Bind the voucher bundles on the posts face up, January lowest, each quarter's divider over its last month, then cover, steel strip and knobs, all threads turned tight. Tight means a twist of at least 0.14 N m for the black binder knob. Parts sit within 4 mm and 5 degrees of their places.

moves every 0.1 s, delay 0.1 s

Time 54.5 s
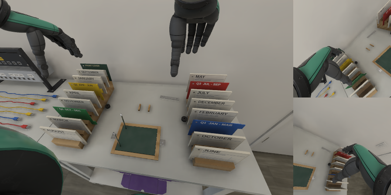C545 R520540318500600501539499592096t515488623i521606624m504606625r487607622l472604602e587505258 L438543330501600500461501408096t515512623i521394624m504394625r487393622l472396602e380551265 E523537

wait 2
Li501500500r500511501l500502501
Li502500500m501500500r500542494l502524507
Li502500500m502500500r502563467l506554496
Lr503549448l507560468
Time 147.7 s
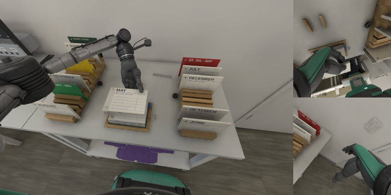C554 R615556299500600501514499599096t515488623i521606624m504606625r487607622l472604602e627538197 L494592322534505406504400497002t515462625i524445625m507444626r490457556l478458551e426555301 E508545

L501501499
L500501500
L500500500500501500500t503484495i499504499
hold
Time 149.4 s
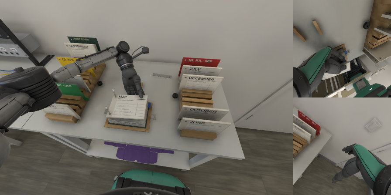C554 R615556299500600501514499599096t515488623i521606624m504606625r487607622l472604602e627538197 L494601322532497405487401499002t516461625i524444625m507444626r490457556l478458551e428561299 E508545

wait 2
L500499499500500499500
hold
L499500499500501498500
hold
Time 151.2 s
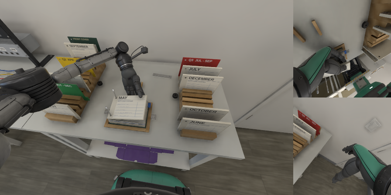C554 R615556299500600501514499599096t515488623i521606624m504606625r487607622l472604602e627538197 L494600322531495405484401499007t515464625i524443626m507441626r490457556l478458551e428562299 E508545

Lt500507500i500494500m500494499r500502504l501502502
L500500500t499505500i500496500m499494499r500501503l501502503
Lm499494499r500502507l501502506
Lm499494500r500500504
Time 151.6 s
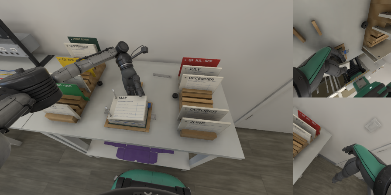C554 R615556299500600501514499599096t515488623i521606624m504606625r487607622l472604602e627538197 L494600322531496405484401499016t515469625i524437625m507439624r490458559l479460554e428562299 E508545

Li499500500m499494501r500500504
L499502500r500500502l500500502
L500501504503500499500m500493502r500500502l500500502
L501499511510500499500m500493503
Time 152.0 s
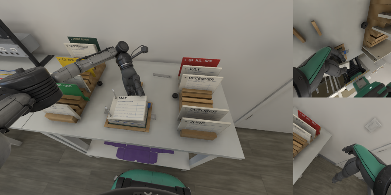C554 R615556299500600501514499599096t515488623i521606624m504606625r487607622l472604602e626538197 L494600323531496405484401499017t515469625i523437625m506439623r490459564l479461558e428562299 E508545

L502496515516500498500r500501501e493488503
L503492516518500497500m500500501r500501501e490486502
L505483511518499498500m500504500
L509469504518497498500m500505499
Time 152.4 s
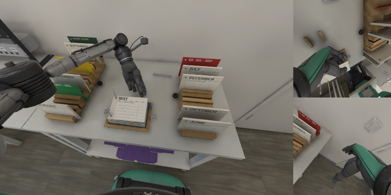C554 R615556299500600501514499599096t515488623i521606624m504606625r487607622l472604602e627538196 L495599329531516406481405477020t515469625i523437625m506433626r490460566l478461559e426558300 E508545

L512460498518496498500
L513458495518497499500
L515461492519497499500
L519468488518497498500
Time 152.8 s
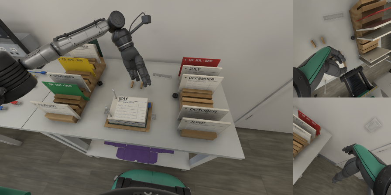C554 R615556299500600501514499599096t515488623i521606624m504606625r487607622l472604602e627538197 L500584328535539415481414452018t515470625i523437625m506437625r490460566l478461559e418551298 E508545

L516479488514497498500e489487497
L508490493
hold
L500500500500500500500
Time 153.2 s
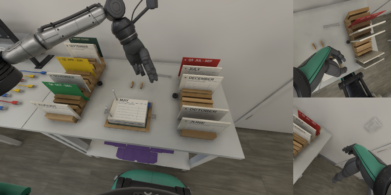C554 R615556299500600501514499599096t515488623i521606624m504606625r487607622l472604602e627538197 L505577325539552424481424438018t515470625i523437625m506437625r490460566l479461559e413546297 E508545

hold
hold
L513497489507499500500
L525496477515497499500
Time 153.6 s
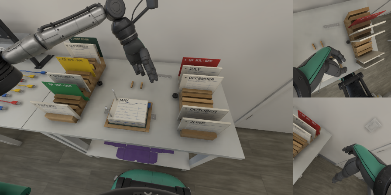C554 R615556299500600501514499599096t515488623i521606624m504606625r487607622l472604602e627538197 L506577325539553425482424437018t515470625i523437625m506437625r490460566l478461559e413546297 E508545

L532496469518497499500
L533497467518497499500
L534497467518497498500
L533497467519497498500
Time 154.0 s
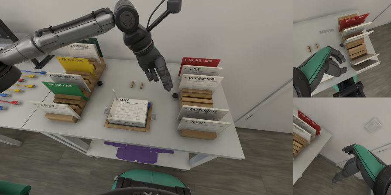C554 R615556299500600501514499599096t515488623i521606624m504606625r487607622l472604602e627538197 L519576313542570442484443419018t515470625i523437625m506437625r490460566l479461559e413544298 E508545

L533498467519497498500
L533498467518496498500
L533499468518496499500e538490514
L533500469518496499500e545488513
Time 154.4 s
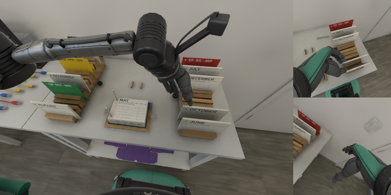C554 R615556299500600501514499599096t515488623i521606624m504606625r487607622l472604602e627538197 L534576300547581465487467407018t515470625i523437625m506437625r490460566l479461559e422542302 E508545

L533504473519497499500
L533508478519497498500
L533514484518497498500
L532517489518497498500e553500499
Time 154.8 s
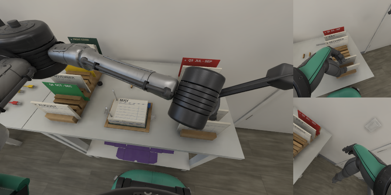C554 R615556299500600501514499599096t515488623i521606624m504606625r487607622l472604602e627538197 L548578291549587490491493401018t515470625i523437625m506437625r490460566l479461559e442539306 E508545

L528518493516497499500e547500496
L523515495513497499500e539501494
L513508497508498499500
L504503498
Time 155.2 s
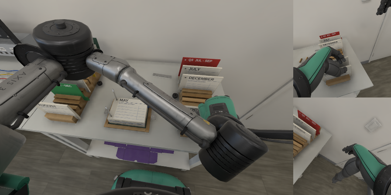C554 R615556299500600501514499599096t515488623i521606624m504606625r487607622l472604602e626538197 L559585288550586510496514401018t515470625i523437625m506437625r490460566l479461559e462539305 E508545

hold
hold
hold
hold
L501507500
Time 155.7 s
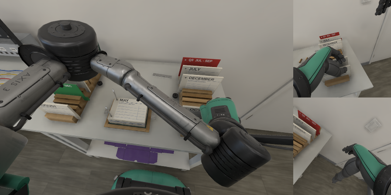C554 R615556299500600501514499599096t515488623i521606624m504606625r487607622l472604602e627538197 L559585288550586511496515401018t515470625i523437625m506437625r490460566l479461559e464539304 E508545

L500514500
L500518500
L500517500
L500510500500501500500
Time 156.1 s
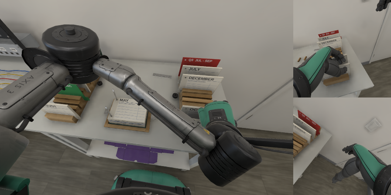C554 R615556299500600501514499599096t515488623i521606624m504606625r487607622l472604602e627538197 L559590288550586511496515401018t515470625i523437625m506437625r490460566l479461559e464541304 E508545

hold
hold
Lt500496500i500503500m500503500
L500500500t500494500i500505500m500505500
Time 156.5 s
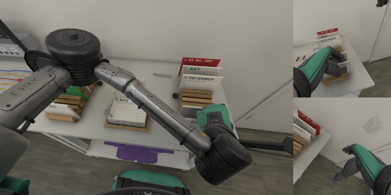C554 R615556299500600501514499599096t515488623i521606624m504606625r487607622l472604602e627538197 L559593288550586511495515401018t515470625i523437625m506437625r490460566l479461559e464543304 E508545

Lt500494500i500505500m500505500
Lt500494500i500505500m500505500
Lt500494500i500505500m500505500
Lt500499500i500506500m500506500
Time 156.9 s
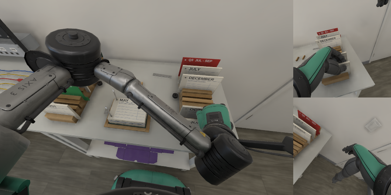C554 R615556299500600501514499599096t515488623i521606624m504606625r487607622l472604602e627538197 L559593288550586511495515401006t515463625i523443626m506442626r490460566l479461559e464543304 E508545

Lt500494498i500502499m500502499
Lt501487495i499504498m500504497r500500498l500499498
Lt502482493i498506497m500505496r500500497l501500497
Lt501485494i498507497m500507496r500500497l501499497
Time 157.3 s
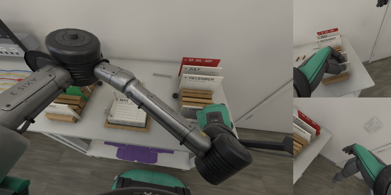C554 R615556299500600501514499599096t515488623i521606624m504606625r487607622l472604602e627538197 L559593288550586511495515401003t515462625i524444626m506444626r490460565l478461559e464543304 E508545

Lr500500497l501499498
Lr500500497l501500498
L500500500l500500498
Lr500499497l500500498
L500498500
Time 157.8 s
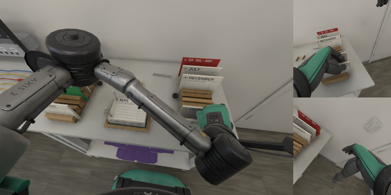C554 R615556299500600501514499599096t515488623i521606624m504606625r487607622l472604602e627538197 L559593288550586511495515401003t515461624i523444625m507444625r490460560l479460554e464543304 E508545

L500486500t502486495r500499497l500499498e500491501
L499473500499500500500e498487501
L499467501495500501500e494487502
L500466502490500502500r500499499l500499499e491490502
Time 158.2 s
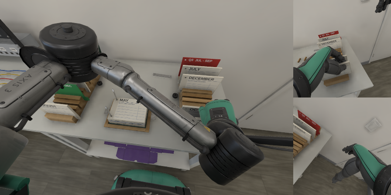C554 R615556299500600501514499599096t515488623i521606624m504606625r487607622l472604602e626538197 L559586288550586510495514401003t515461624i523444625m507444625r490459557l478459552e464540304 E508545

L499469503486500502500e488493503
L496472505483500502500
L489478509482500503500
L483483512481501503500
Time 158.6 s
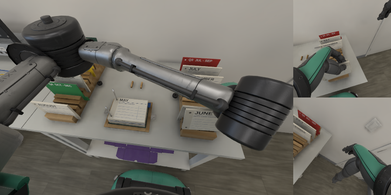C554 R615556299500600501514499599096t515488623i521606624m504606625r487607622l472604602e626538197 L558574289547588491495492400002t515461624i523444625m507444625r490458556l478458551e459537305 E508545

L477489515481501503500
L472494517481500503500
L469496518481500503500
L468497519481501503500e465508497
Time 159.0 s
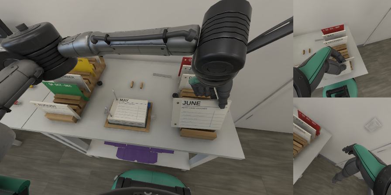C554 R615556299500600501514499599096t515488623i521606624m504606625r487607622l472604602e627538197 L548570295544584467495466406002t515461624i523444625m507444625r490458556l478458551e447540306 E508545

L468498520481501503500e468507496
L468498519481501503500e473507495
L469499519481500503500
L469500519481500503500
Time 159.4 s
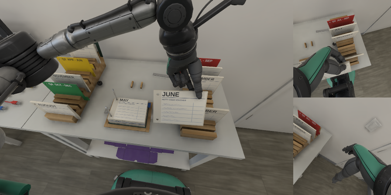C554 R615556299500600501514499599096t515488623i521606624m504606625r487607622l472604602e627538196 L534568302541573445496441419002t515461624i523444625m507443625r490458556l478458551e433544305 E508545

L470503518481501503500
L470505517481501503500
L471507517481501504500
L472510517481500504500
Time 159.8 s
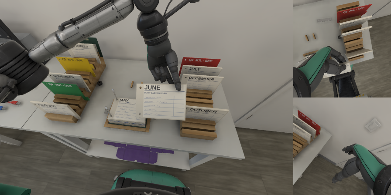C554 R615556299500600501514499599096t515488623i521606624m504606625r487607622l472604602e627538196 L521569308538556427498421438002t515461624i523445625m507443625r490458556l478458551e426548302 E508545

L473512516481500503500
L473514515482501503500
L473516515482501503500
L474517514481501503500e502505499
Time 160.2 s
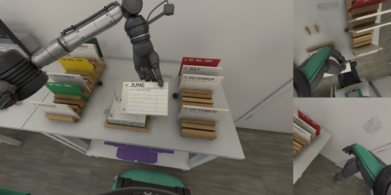C554 R615556299500600501514499599096t515488623i521606624m504606625r487607622l472604602e627538197 L510574315535536414501408462002t515461624i523445625m507443625r490458556l478458551e423551301 E508545

L474517514481501503500e503499501
L475517514482501503500t504486495i499505498m499509496r499499499e504494503
L477515512484500503500e506494504
L481512510487500503500e508495504
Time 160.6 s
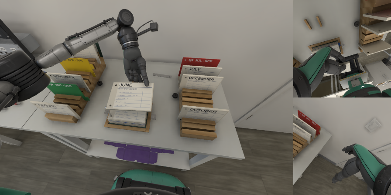C554 R615556299500600501514499599096t515488623i521606624m504606625r487607622l472604602e627538197 L499580320533513407504401488003t515461624i523445625m507443625r490457556l478458551e424552301 E508545

L489506506492500502500e506496503
hold
hold
hold
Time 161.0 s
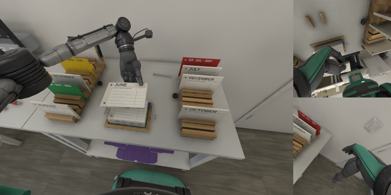C554 R615556299500600501514499599096t515488623i521606624m504606625r487607622l472604602e627538196 L495583322533504406506400498003t515461624i523445625m507443625r489457556l478458551e426551302 E508545

hold
L499503500500501501500
L499506499e502498501
L499507499499501501500e502497501
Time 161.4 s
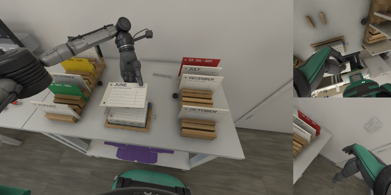C554 R615556299500600501514499599096t515488623i521606624m504606625r487607622l472604602e627538197 L495583322533504406506400498003t515461624i523445625m507443625r489457556l478458551e426551302 E508545

L499506500e502497501
L499507500e502500501
L500507499e501501500
L500508499
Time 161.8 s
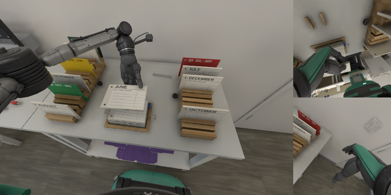C554 R615556299500600501514499599096t515488623i521606624m504606625r487607622l472604602e627538197 L494586323532504405507400498003t515461624i523445625m507443625r489457556l478458551e427550302 E508545

L500508500500499500500
L500508500
L499508500500498501500
L499508500t504486495m498510495
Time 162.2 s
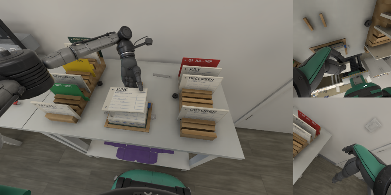C554 R615556299500600501514499599096t515488623i521606624m504606625r487607622l472604602e627538197 L494590322533504406507400498003t515461624i523445625m507443625r489457556l478458551e427551302 E508545

L500507499500500500500
L501505499
L501502500500502500500m500508496
L500501500500502500500
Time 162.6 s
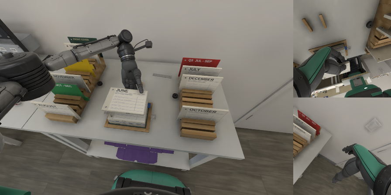C554 R615556299500600501514499599096t515488623i521606624m504606625r487607622l472604602e627538197 L495593322533504406507400498002t515461624i523444625m505444625r489457556l478458551e427553302 E508545

L500500500500502500500
hold
hold
L499500500500499500500
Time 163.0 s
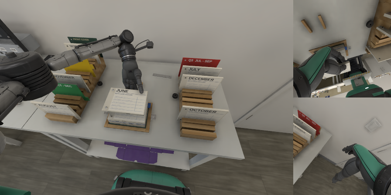C554 R615556299500600501514499599096t515488623i521606624m504606625r487607622l472604602e626538197 L494593322531504405507400498002t515461624i523444625m506443625r489457556l478458551e429553302 E508545

L499500500500498500500
L500500499500497500500
hold
L500500500
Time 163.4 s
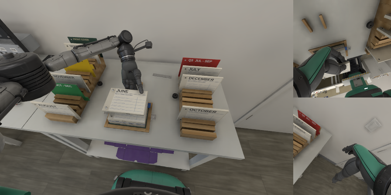C554 R615556299500600501514499599096t515488623i521606624m504606625r487607622l472604602e627538197 L494593322534504406507400498002t515461624i523444625m506444625r489457556l478458551e428553302 E508545

L500501500500502500500
L500503500500503501500
L501503500500503501500
L500501500
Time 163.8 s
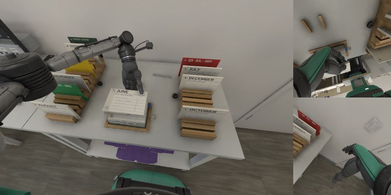C554 R615556299500600501514499599096t515488623i521606624m504606625r487607622l472604602e626538197 L494594322532504405507400498002t515461624i523444625m506444625r489457556l478458551e428553302 E508545

L500500500500500500500
hold
hold
hold
L499508499499500493500
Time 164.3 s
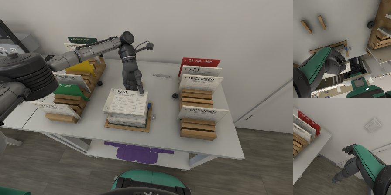C554 R615556299500600501514499599096t515488623i521606624m504606625r487607622l472604602e627538197 L495595322531504405507400498002t515461624i523444625m506443625r489457556l478458551e429553302 E508545

L499515499498500486500
L499513499497500485500
L500505500498500488500
L500500500499500493500t502486495
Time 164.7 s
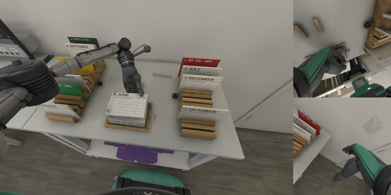C554 R615556299500600501514499599096t515488623i521606624m504606625r487607622l472604602e627538197 L494599322531497405493400500003t516461624i523444625m506444625r489457556l478458551e429558300 E508545

hold
hold
hold
Lt501493498i500503499m500504498
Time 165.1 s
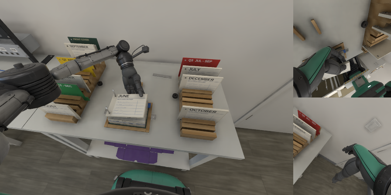C554 R615556299500600501514499599096t515488623i521606624m504606625r487607622l472604602e627538197 L494599322531495405486401501002t515461624i523444625m506444625r489457556l478458551e428559300 E508545

L500500501t501500500i500500501m500501500
Lt500501500i500499500m500499500
Lt500501500i500498500m500498500
Lt500501499i500497499m500498499
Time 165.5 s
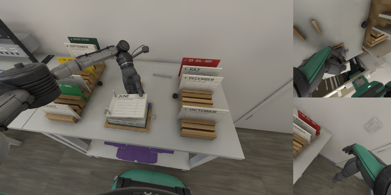C554 R615556299500600501514499599096t515488623i521606624m504606625r487607622l472604602e627538197 L494599323531495405486401501005t515463625i524443626m506443625r489457556l478458551e429559300 E508545

Lt500502500i500497500m500497500
Lt500506500i500495500m500494500r500501504l501502502
Lt500505500i500497500m500493500l500501503
Li500498500m500493501r500502507l501502505
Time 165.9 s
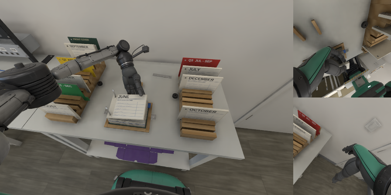C554 R615556299500600501514499599096t515488623i521606624m504606625r487607622l472604602e627538197 L494599323531495405486401501011t515466624i524439625m506440624r490458557l478459552e429559300 E508545

Lm500493502l500501503
Lm500493502r500499503l500500503
L500501500r500500502l500500502
L500500504503500499500m501493502r500500502
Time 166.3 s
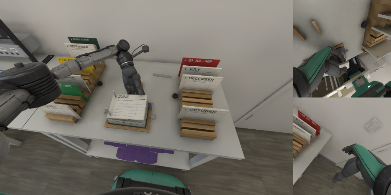C554 R615556299500600501514499599096t515488623i521606624m504606625r487607622l472604602e627538197 L494598323531495405486401501016t515469624i524438625m506438624r490459563l478460557e429559300 E508545

L501499511510500498500m501493502l501500501
L501496515516500497500r500501501l501500501
L501491516518499497500m500501500e487485501
L497483512519498498500m499505499
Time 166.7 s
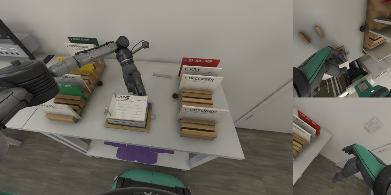C554 R615556299500600501514499599096t515488623i521606624m504606625r487607622l472604602e626538196 L495598326531506405484402489020t515469624i524437625m507431626r490459565l479460558e428557300 E508545

L492471506519498498500m499506499l500501501
L487463502519497498500
L485461501518497499500m500502500
L482464503518497499500t500499500
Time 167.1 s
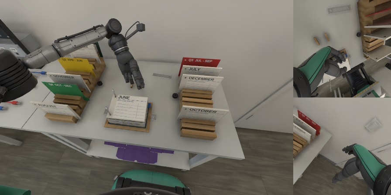C554 R615556299500600501514499599096t515488623i521606624m504606625r487607622l472604602e627538196 L492588330534531411482409462017t515469624i524437625m506436625r490460566l478461560e416549298 E508545

L479469507518497499500t501494499i500503499m500503499r500500499l501499499
L474475511518497498500t500499500i500501500m500501500r500499500l501500500
L469480515518497498500t500494499i500503500m500503499r500499499l500500499
L465484517518497498500t500501500i500499500m501500500r500500501l500500501e474488480
